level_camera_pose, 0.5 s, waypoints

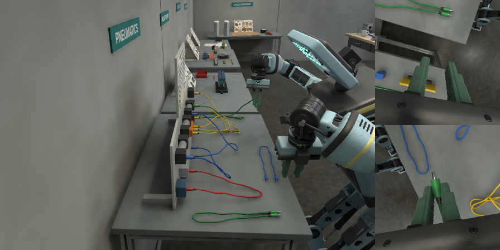R 341 526 1452, -7 96 -26, -97 0 25, 13. L 290 484 741, -1 97 25, 100 1 0, 26. Base. Camera 761, -1 40 91, 100 2 0
R585631613493596474403500525013 L573621435499597525600501500026 B500500500

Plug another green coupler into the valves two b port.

R566635589469591474434499575000 L572621435
